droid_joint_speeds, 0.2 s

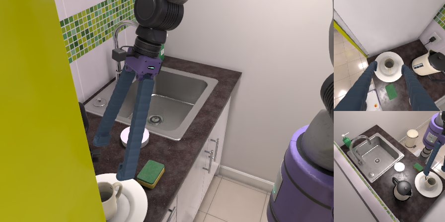R joints -18 17 127 42 23 -79, 586 291 1127, 20 34 -92, 87 -50 0, 128. Torso joints 283. Camera 203 732 1717, 35 -71 -61, -90 -44 0

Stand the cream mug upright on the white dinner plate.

done
